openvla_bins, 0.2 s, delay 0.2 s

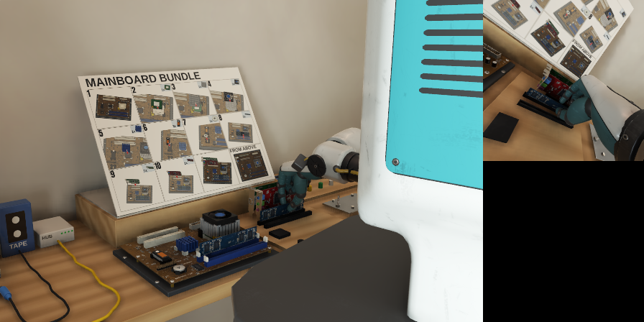R 104 95 1165, -18 86 48, -54 -49 68, 3, tips 15 34 124, 16 60 125, 6 43 74, -10 40 66, -22 39 59. Base. Camera 432, 1 -97 -26

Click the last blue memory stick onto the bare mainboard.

128 128 128 128 128 128 0 129 131 129 128 126 129 128 128 128 128 128 128 128 128 128 128 128 128
